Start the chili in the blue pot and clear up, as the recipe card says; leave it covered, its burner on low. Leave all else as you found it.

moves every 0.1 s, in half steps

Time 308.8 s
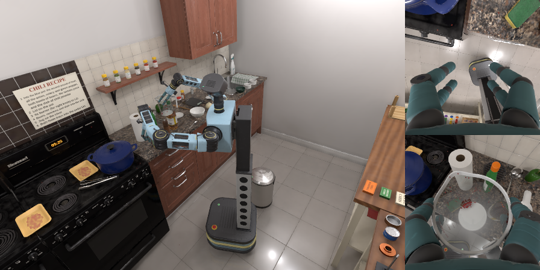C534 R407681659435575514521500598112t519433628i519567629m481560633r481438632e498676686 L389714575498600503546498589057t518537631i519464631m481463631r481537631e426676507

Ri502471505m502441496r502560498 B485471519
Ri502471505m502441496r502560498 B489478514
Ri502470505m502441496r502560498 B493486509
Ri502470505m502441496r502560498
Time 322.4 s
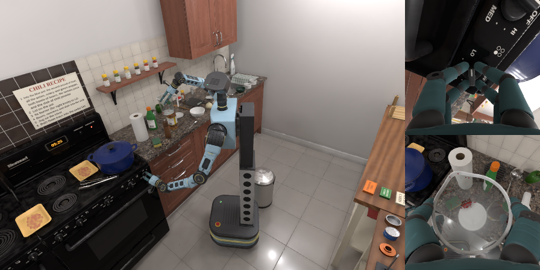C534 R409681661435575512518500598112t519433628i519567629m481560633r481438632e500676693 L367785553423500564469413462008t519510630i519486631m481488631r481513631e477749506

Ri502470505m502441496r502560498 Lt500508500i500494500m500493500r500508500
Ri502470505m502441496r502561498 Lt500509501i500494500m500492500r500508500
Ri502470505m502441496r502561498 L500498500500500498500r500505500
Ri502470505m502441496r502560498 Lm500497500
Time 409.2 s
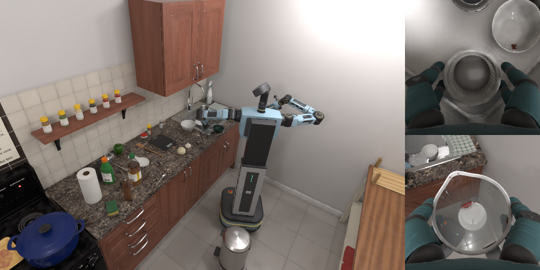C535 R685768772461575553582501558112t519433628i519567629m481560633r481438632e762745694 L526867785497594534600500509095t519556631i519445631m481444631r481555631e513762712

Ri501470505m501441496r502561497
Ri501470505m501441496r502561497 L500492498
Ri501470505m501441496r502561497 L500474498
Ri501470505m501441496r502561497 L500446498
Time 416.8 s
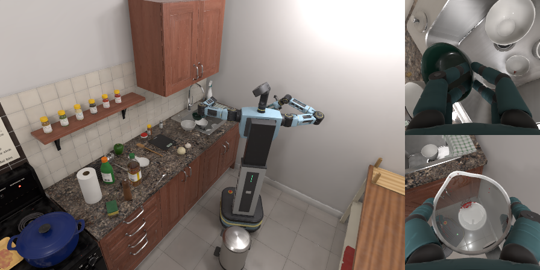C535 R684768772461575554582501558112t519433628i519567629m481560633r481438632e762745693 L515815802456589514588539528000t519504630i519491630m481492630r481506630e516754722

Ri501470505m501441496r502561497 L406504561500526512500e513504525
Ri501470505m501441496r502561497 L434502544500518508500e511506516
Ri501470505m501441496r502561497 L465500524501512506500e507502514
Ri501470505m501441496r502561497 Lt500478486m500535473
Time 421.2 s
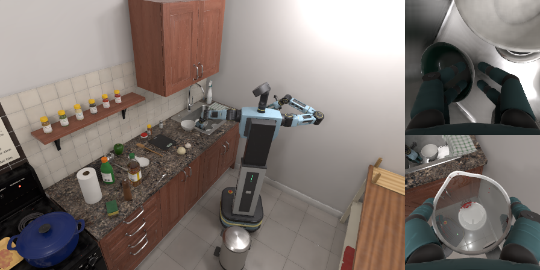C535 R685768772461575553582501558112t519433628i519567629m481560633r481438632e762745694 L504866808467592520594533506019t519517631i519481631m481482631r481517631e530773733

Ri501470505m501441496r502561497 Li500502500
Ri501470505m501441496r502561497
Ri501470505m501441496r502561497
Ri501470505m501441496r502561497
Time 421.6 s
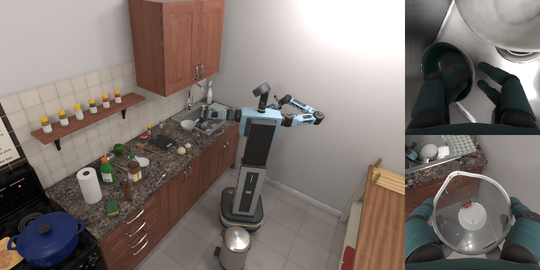C535 R685768772461575553582501558112t519433628i519567629m481560633r481438632e762745693 L504866808467592520594533506018t519517631i519483631m481483631r481517631e530773733

Ri501470505m501441496r502561497
Ri501470505m501441496r502561497
Ri501470505m501441496r502561497
Ri501470505m501441496r502561497
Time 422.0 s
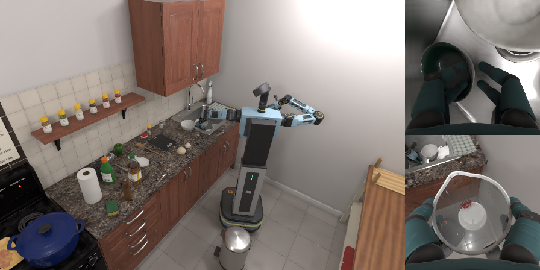C535 R685768772461575553582501558112t519433628i519567629m481560633r481438632e762745694 L504866808467592520594533506018t519517631i519483631m481483631r481517631e530773733

Ri501470505m501441496r502561497
Ri501470505m501441496r502561497
Ri501470505m501441496r502561497
Ri501470505m501441496r502561497 L504488499
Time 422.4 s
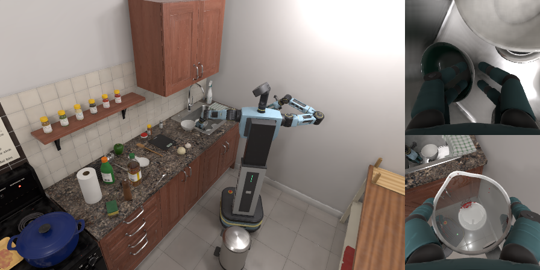C535 R685768772461575553582501558112t519433628i519567629m481560633r481438632e762745694 L504866808467592520594533506018t519517631i519483631m481483631r481517631e530773733

Ri501470505m501441496r502561497 L508470500
Ri501470505m501441496r502561497 L510438500
Ri501470505m501441496r502561497 L509402498
Ri501470505m501441496r502561497 L502372498
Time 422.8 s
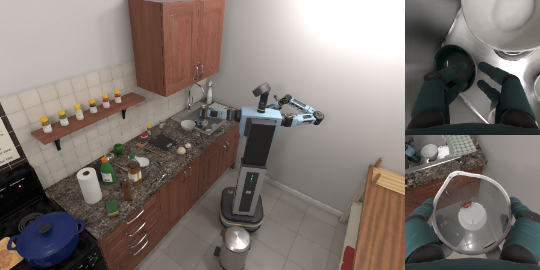C535 R685768772461575553582501558112t519433628i519567629m481560633r481438632e762745693 L505855809467592520594533506018t519517631i519483631m481483631r481517631e525769731

Ri501470505m501441496r502561497 L500354498
Ri501470505m501441496r502561497 L499348496
Ri501470505m501441496r502561497 L497348493
Ri501470505m501441496r502561497 L496358479t500502500i500498500m500498500r500502500
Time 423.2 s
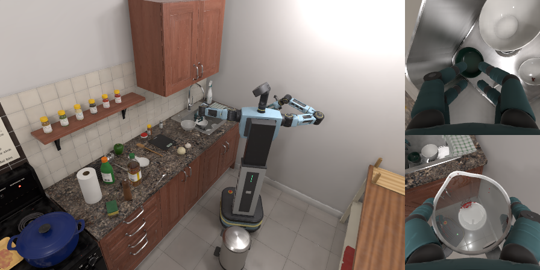C535 R685768772461575553582501558112t519433628i519567629m481560633r481438632e762745694 L505830808467592521594533506018t519517631i519483631m481483631r481517631e518758724

Ri501470505m501441496r502561497 L496374458500498498500
Ri501470505m501441496r502561497 L496396428501498496500
Ri501470505m501441496r502561497 L496416397502498492500
Ri501470505m501441496r502561497 L497434371502498492500
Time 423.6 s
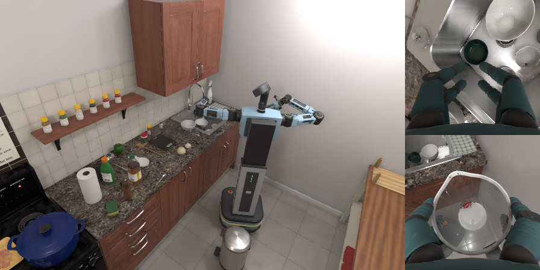C535 R685768772461575553582501558112t519433628i519567629m481560633r481438632e762745694 L504812796469592522595530507021t519519631i519481631m481481631r481519631e511751711

Ri501470505m501441496r502561497 L498446357502498490500
Ri501470505m501441496r502561497 L497452351502498490500e487460351
Ri501470505m501441496r502561497 L497452351502498490500e504462348
Ri501470505m501441496r502561497 L499458363502498490500e515476360
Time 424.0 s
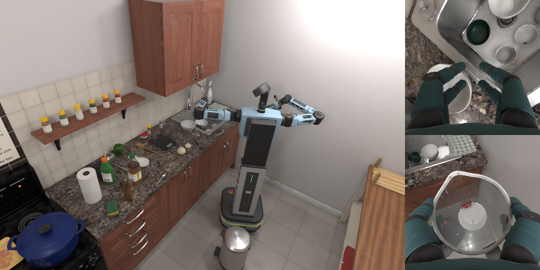C535 R684768772461575553582501558112t519433628i519567629m481560633r481438632e762745694 L504804771473593524596526509022t519519631i519481631m481481631r481519631e508744686

Ri501470505m501441496r502561497 L500466388e522478388
Ri501470505m501441496r502561497 L501478423499500494500e519488422
Ri501470505m501441496r502561497 L500488459
Ri501470505m501441496r502561497
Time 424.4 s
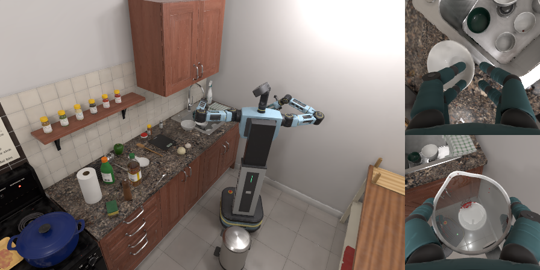C535 R685768772461575553582501558112t519433628i519567629m481560633r481438632e762745694 L504800759475594524597523509022t519519631i519481631m481481631r481519631e512741670

Ri501470505m501441496r502561497
Ri501470505m501441496r502561497
Ri501470505m501441496r502561497
Ri501470505m501441496r502561497
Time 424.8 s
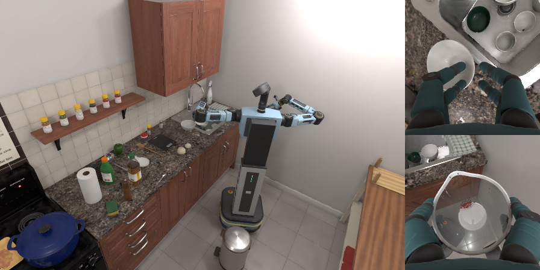C535 R685768772461575553582501558112t519433628i519567629m481560633r481438632e762745694 L503800759476594524597523509022t519519631i519481631m481481631r481519631e512741670

Ri501470505m501441496r502561497
Ri501470505m501441496r502561497 L498514498
Ri501470505m501441496r502561497 L493542496
Ri501470505m501441496r502561497 L487570495
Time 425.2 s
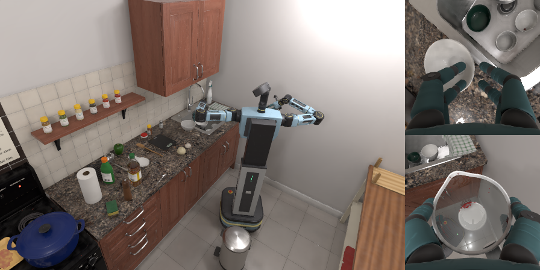C535 R685768772461575553582501558112t519433628i519567629m481560633r481438632e762745694 L503804759476594524597523509022t519519631i519481631m481481631r481519631e511741670

Ri501470505m501441496r502561497 L483588495
Ri501470505m501441496r502561497 L483580495
Ri501470505m501441496r502561497 L487560495
Ri501470505m501441496r502561497 L493536496
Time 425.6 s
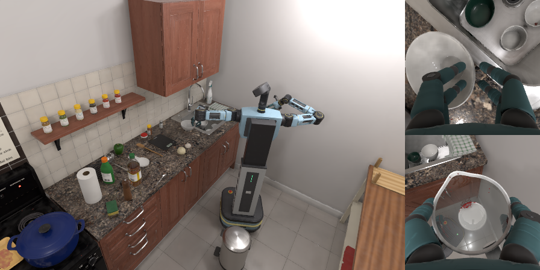C535 R684768772461575553582501558112t519433628i519567629m481560633r481438632e762745694 L500817758476594523597522509022t519519631i519481631m481481631r481519631e511740673

Ri501470505m501441496r502561497
Ri501470505m501441496r502561497
Ri501470505m501441496r502561497
Ri501470505m501441496r502561497 Lt500495500i500505500m500504500r500496500
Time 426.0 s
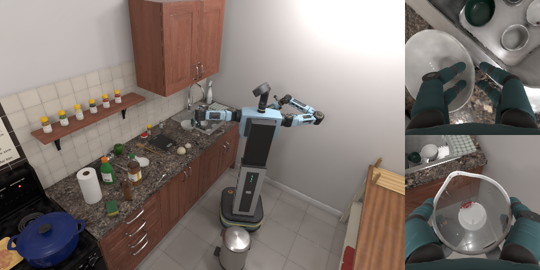C535 R685768772461575553582501558112t519433628i519567629m481560633r481438632e762745694 L500819758476594524597523509021t519519631i519481631m481481631r481519631e511741673

Ri501470505m501441496r502561497
Ri501470505m501441496r502561497 Lt500495500i500505500m500504500r500496500
Ri501470505m501441496r502561497 Lt500495500i500505500m500504500r500496500
Ri501470505m501441496r502561497 Lt500495500i500505500m500504500r500496500
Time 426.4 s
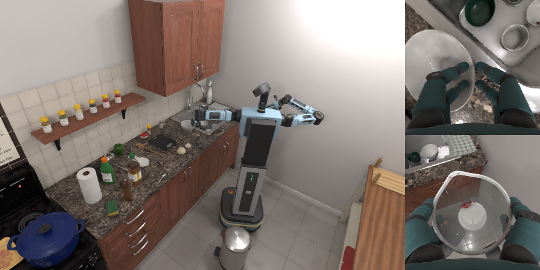C535 R685768772461575553582501558112t519433628i519567629m481560633r481438632e762745694 L500819758476594524597523509009t519512631i519487631m481486631r481514631e511741673

Ri501470505m501441496r502561497 Lt500495500i500505500m500504500r500496500
Ri501470505m501441496r502561497 Lt500495500i500505500m500504500r500501500
Ri501470505m501441496r502561497 Lt500495500i500501500m500505500r500501500
Ri501470505m501441496r502561497 Lt500496498i500508497m500507497r500492497
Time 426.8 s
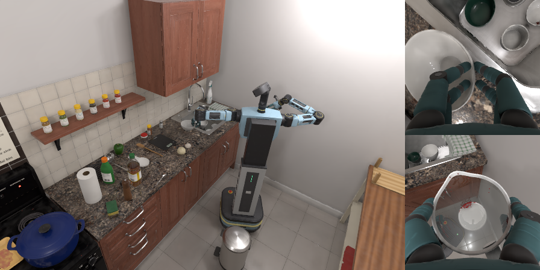C535 R685768772461575553582501558112t519433628i519567629m481560633r481438632e762745694 L500818758476594524597523509001t519507632i519490632m481489631r481514631e511741673

Ri501470505m501441496r502561497 Lt500487492i500522488m500521489r500476489
Ri501470505m501441496r502561497 Lt500478485i500534476m500533477r500465478
Ri501470505m501441496r502561497 Lt499477485i500536473m500535474r500464475
Ri501470505m501441496r502561497
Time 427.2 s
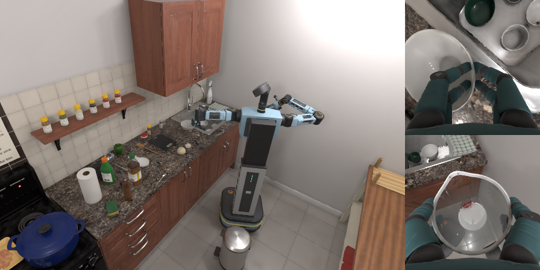C535 R684768772461575553582501558112t519433628i519567629m481560633r481438632e762745694 L500819758476594524597522509000t519506630i519492630m481490630r481510630e511741673

Ri501470505m501441496r502561497 Li500535474r500465476
Ri501470505m501441496r502561497
Ri501470505m501441496r502561497
Ri501470505m501441496r502561497
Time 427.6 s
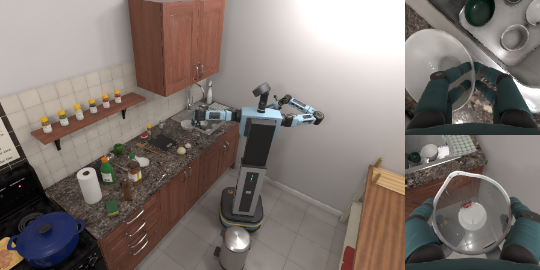C535 R684768772461575553582501558112t519433628i519567629m481560633r481438632e762745694 L500819758476594524597522509000t519506630i519492630m481490630r481510630e511741673

Ri501470505m501441496r502561497
Ri501470505m501441496r502561497
Ri501470505m501441496r502561497
Ri501470505m501441496r502561497 L501496496
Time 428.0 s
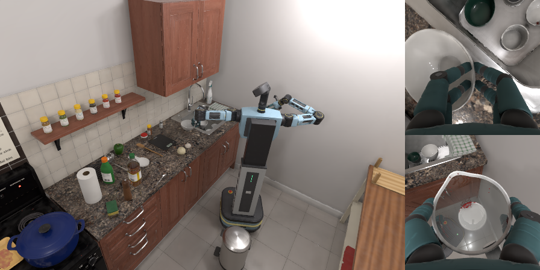C535 R684768772461575553582501558112t519433628i519567629m481560633r481438632e762745694 L500819758476594524597522509000t519506630i519492630m481490630r481510630e511741673

Ri501470505m501441496r502561497
Ri501470505m501441496r502561497
Ri501470505m501441496r502561497 L502496498
Ri501470505m501441496r502561497
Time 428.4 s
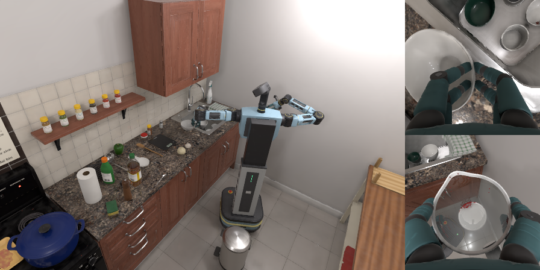C535 R684768772462575553582501558112t519433628i519567629m481560633r481438632e762745694 L500819758476594524597522509000t519506630i519492630m481490630r481510630e511740673

Ri501470505m501441496r502561497
Ri501470505m501441496r502561497
Ri501470505m501441496r502561497
Ri501470505m501441496r502561497
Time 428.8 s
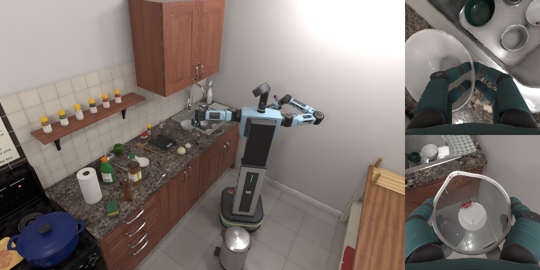C535 R684768772462575553582501558112t519433628i519567629m481560633r481438632e762745694 L500819758476594524597522509000t519506630i519492630m481490630r481510630e511741673

Ri501470505m501441496r502561497
Ri501470505m501441496r502561497
Ri501470505m501441496r502561497
Ri501470505m501441496r502561497
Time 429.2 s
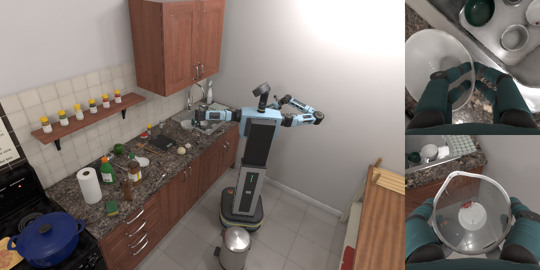C535 R684768772462575553582501558112t519433628i519567629m481560633r481438632e762745694 L500819758476594524597522509000t519506630i519492630m481490630r481510630e511741673

Ri501470505m501441496r502561497
Ri501470505m501441496r502561497
Ri501470505m501441496r502561497
Ri501470505m501441496r502561497
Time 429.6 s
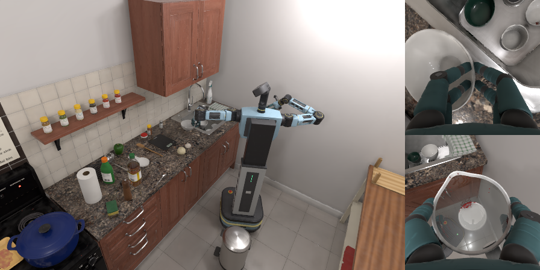C535 R684768772462575553582501558112t519433628i519567629m481560633r481438632e762745694 L500819758476594524597522509000t519506630i519492630m481490630r481510630e511741673

Ri501470505m501441496r502561497
Ri501470505m501441496r502561497
Ri501470505m501441496r502561497
Ri501470505m501441496r502561497
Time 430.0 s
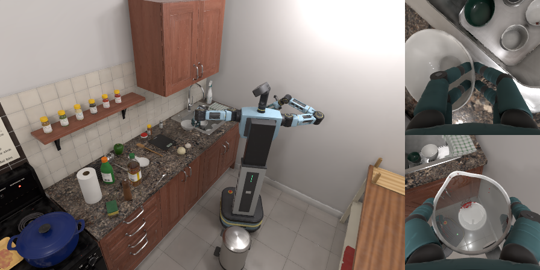C535 R684768772462575553582501558112t519433628i519567629m481560633r481438632e762745694 L500819758476594524597522509000t519506630i519492630m481490630r481510630e511741673

Ri501470505m501441496r502561497
Ri501470505m501441496r502561497
Ri501470505m501441496r502561497
Ri501470505m501441496r502561497
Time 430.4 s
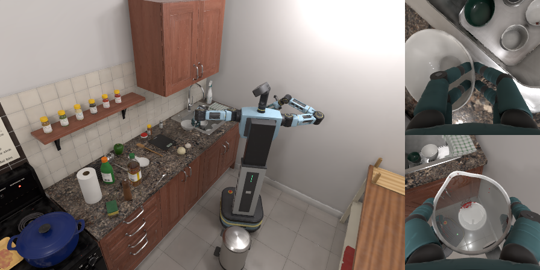C535 R684768772462575553582501558112t519433628i519567629m481560633r481438632e762745694 L500819758476594524597522509000t519506630i519492630m481490630r481510630e511741673

Ri501470505m501441496r502561497
Ri501470505m501441496r502561497
Ri501470505m501441496r502561497
Ri501470505m501441496r502561497
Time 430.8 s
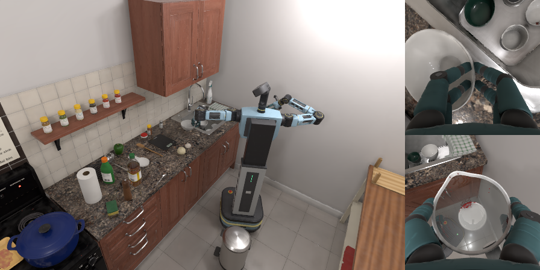C535 R684768772462575553582501558112t519433628i519567629m481560633r481438632e762745694 L500819758476594524597522509000t519506630i519492630m481490630r481510630e511741673

Ri501470505m501441496r502561497
Ri501470505m501441496r502561497 L501492496t500478486m500535473
Ri501470505m501441496r502561497 L501484496e501506494
Ri501470505m501441496r502561497 L502468498
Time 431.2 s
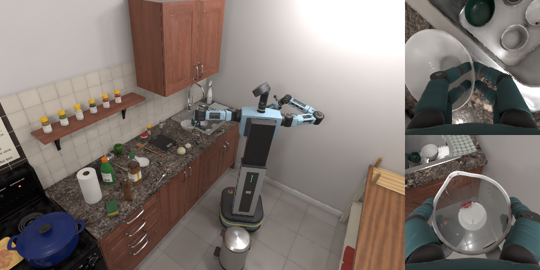C535 R684768772462575553582501558112t519433628i519567629m481560633r481438632e762745694 L500817758476594524597522509000t519506630i519492630m481490630r481510630e511741673

Ri501470505m501441496r502561497 L504446499
Ri501470505m501441496r502561497 L510432510500502502500
Ri501470505m501441496r502561497 L521436539501510504500
Ri501470505m501441496r502561497 L535454572501520506500
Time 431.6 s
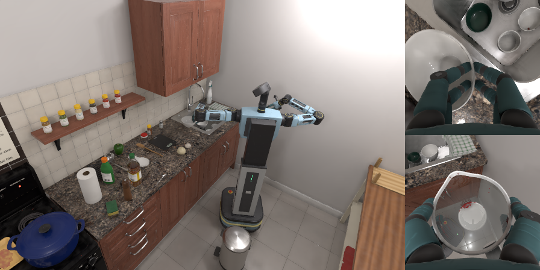C535 R684768771462575554582501558112t519433628i519567629m481560633r481438632e762745694 L502808762477594525597523506000t519506630i519492630m481491630r481510630e511741672

Ri501470505m501441496r502561497 L547476603502528509500
Ri501470505m501441496r502561497 L556490619502532509500
Ri501470505m501441496r502561497 L560496628504534509500
Ri501470505m501441496r502561497 L562496629504534509500
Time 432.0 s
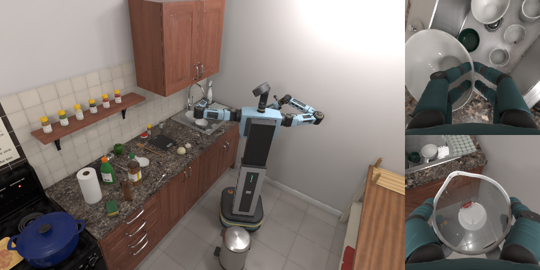C535 R684768772462575553582501558112t519433628i519567629m481560633r481438632e762745694 L510806783478593530596526488000t519506630i519492630m481491630r481510630e508744689

Ri501470505m501441496r502561497 L563496627504534509500
Ri501470505m501441496r502561497 L563496627504534511500
Ri501470505m501441496r502561497 L562496629506534511500
Ri501470505m501441496r502561497 L562496630506534511500e538520618
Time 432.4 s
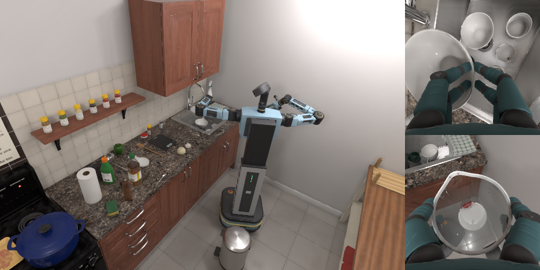C535 R684768772462575554582501558112t519433628i519567629m481560633r481438632e762745693 L521806805480591535590531470000t519506630i519492630m481491630r481510630e511749710

Ri501470505m501441496r502561497 L562496629506536509500e547520611
Ri501470505m501441496r502561497 L558494620506534509500e551514602
Ri501470505m501441496r502561497 L548494597505528507500e549512583
Ri501470505m501441496r502561497 L533494568505518507500
